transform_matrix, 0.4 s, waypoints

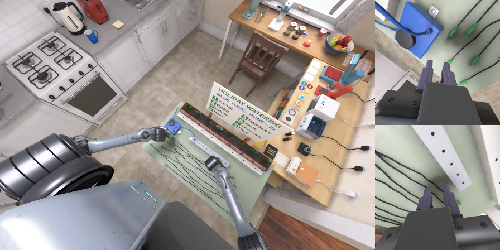R 331 -116 966, 16 -23 -96, 87 -42 25, 25. L 284 301 1002, 21 18 -96, -87 -41 -27, 21. Base. Camera 201 31 1891, 25 19 -95, 60 -80 0
right matrix: 0.458 0.874 0.162 0.331 0.879 -0.419 -0.227 -0.116 -0.131 0.247 -0.960 0.966; gripper: 0.025
left matrix: 0.440 -0.873 0.210 0.284 -0.895 -0.408 0.180 0.301 -0.071 -0.267 -0.961 1.002; gripper: 0.021
base: 0.000 0.000 0.000

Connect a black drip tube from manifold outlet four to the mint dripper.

right matrix: 0.256 0.965 0.050 0.317 0.829 -0.193 -0.525 -0.212 -0.497 0.176 -0.849 0.945
left matrix: 0.252 -0.966 0.063 0.294 -0.846 -0.188 0.499 0.276 -0.470 -0.179 -0.865 0.964
